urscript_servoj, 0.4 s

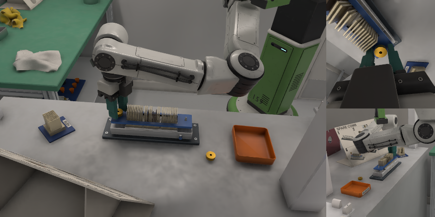R joints -56 73 78 91 -73 -102 -148, 822 81 84, 0 0 -100, 90 44 0, 33. Torso joints 377. Base. Camera 1036 653 608, -42 -64 -65, -85 52 4
servoj([-0.9725, 1.2708, 1.3529, 1.5892, -1.2663, -1.7862, -2.5744])
rq_move(167)
set_torso([0.377])
set_base([0.000, 0.000, 0.0000])

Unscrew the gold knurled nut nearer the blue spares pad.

servoj([-0.9734, 1.3714, 1.3858, 1.5895, -1.3688, -1.7572, -2.4893])
set_torso([0.376])
